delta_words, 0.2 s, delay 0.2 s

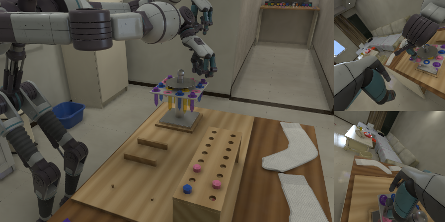R 147 369 1032, 3 100 -6, 54 -6 -84, 13, tips 24 34 133, 26 79 135, 9 56 79. L 161 225 1295, 1 100 0, -63 1 78, 17, tips 22 -32 153, 23 -85 155, 9 -54 93. Base. Camera 571, 0 45 89, 100 1 0

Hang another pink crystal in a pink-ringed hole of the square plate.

R left 14 up 17 near 102 ccw 14 open 4t500498501i499506500m500499512 L near 1 tipaway 0 close 1t500500500i500500500m500500500 B500500500
